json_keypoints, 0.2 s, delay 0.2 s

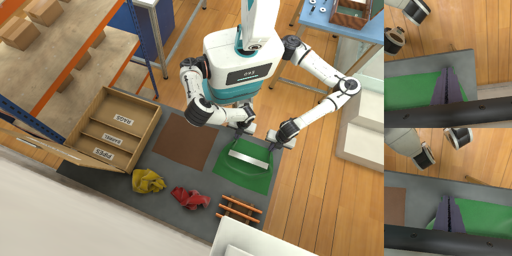R 303 -53 826, 0 0 -100, 61 80 0, 2. L 418 98 823, -1 0 -100, 61 79 -1, 2. Base. Camera 691 -392 1983, -40 9 -91, 26 97 -2
{"right": {"points": [303.3, -53.2, 945.8, 296.4, -62.4, 825.8, 310.0, -44.6, 825.8]}, "left": {"points": [419.5, 98.7, 943.4, 425.4, 107.0, 823.3, 411.6, 89.2, 823.5]}, "base": [0.0, 0.0, 0.000]}

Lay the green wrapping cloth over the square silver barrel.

{"right": {"points": [312.1, -59.7, 972.0, 305.8, -68.1, 852.1, 318.0, -52.2, 852.0]}, "left": {"points": [427.8, 91.7, 970.0, 433.0, 99.4, 849.9, 420.4, 83.2, 850.1]}}
